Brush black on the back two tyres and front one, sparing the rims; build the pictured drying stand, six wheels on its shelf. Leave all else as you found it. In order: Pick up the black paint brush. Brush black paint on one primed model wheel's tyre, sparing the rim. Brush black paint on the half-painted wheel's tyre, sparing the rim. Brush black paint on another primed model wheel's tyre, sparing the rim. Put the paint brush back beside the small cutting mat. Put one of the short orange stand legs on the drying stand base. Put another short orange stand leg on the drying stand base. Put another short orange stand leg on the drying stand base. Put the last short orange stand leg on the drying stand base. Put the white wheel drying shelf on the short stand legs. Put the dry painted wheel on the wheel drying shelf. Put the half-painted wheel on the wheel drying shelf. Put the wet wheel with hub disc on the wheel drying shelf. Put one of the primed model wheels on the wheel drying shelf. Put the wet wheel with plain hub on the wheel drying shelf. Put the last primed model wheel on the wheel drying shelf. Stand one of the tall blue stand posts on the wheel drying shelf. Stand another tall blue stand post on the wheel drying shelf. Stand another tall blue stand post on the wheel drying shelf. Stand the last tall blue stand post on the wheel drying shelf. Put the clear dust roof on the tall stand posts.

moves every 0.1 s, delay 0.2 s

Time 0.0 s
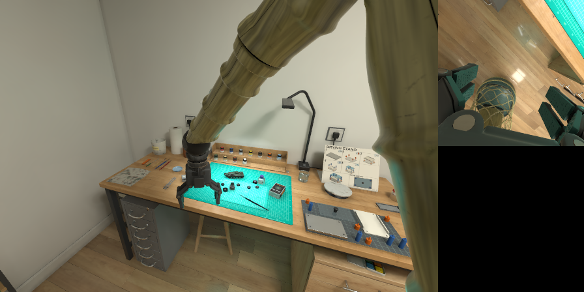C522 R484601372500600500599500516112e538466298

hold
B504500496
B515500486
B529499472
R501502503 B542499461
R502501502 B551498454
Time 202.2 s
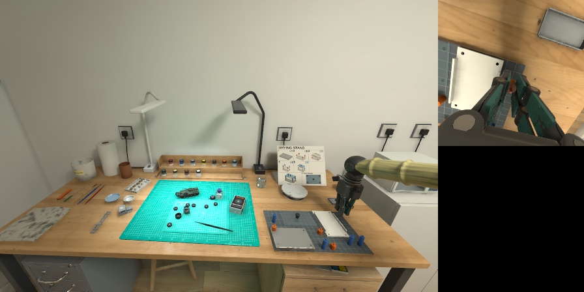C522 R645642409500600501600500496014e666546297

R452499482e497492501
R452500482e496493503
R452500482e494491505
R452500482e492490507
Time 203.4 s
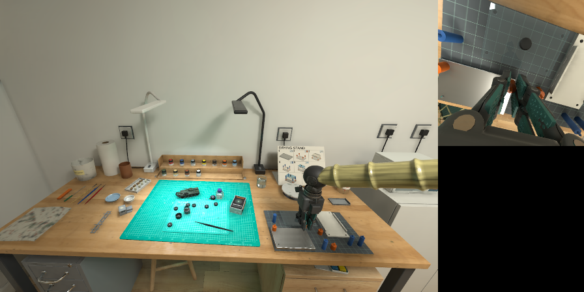C522 R594643390501600500600499496013e659534303

hold
hold
hold
R501500500
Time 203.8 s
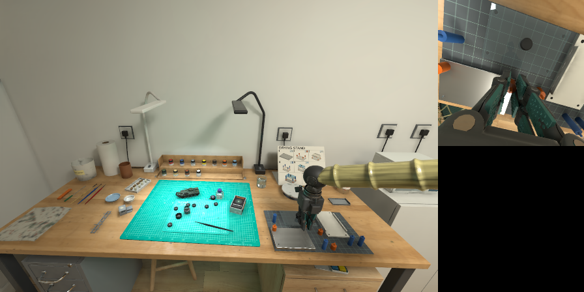C522 R594643390500600500600500496013e659534303

hold
hold
R500499500
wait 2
R499501498
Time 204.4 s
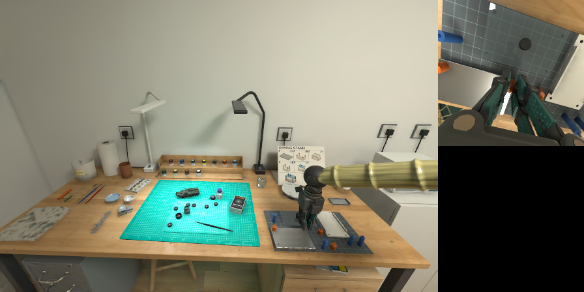C522 R594643390500600500600500496013e659534303

R497502495
R497501495
R498501496
R499502498
R499503499
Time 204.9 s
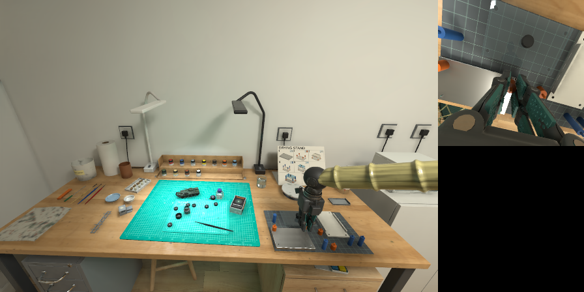C522 R593644388500600501600500496013e660534303

R499504500
R499504500
R500504500
R500505500
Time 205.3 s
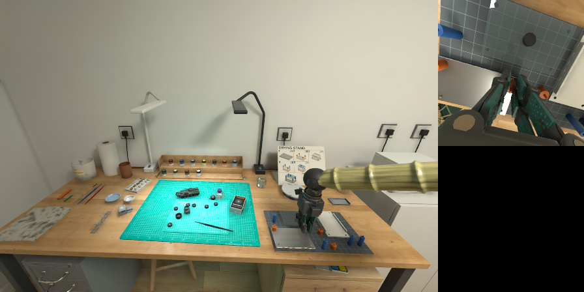C522 R593645388500600500600500496013e659534303

R500503500
hold
hold
R500502500500500500515
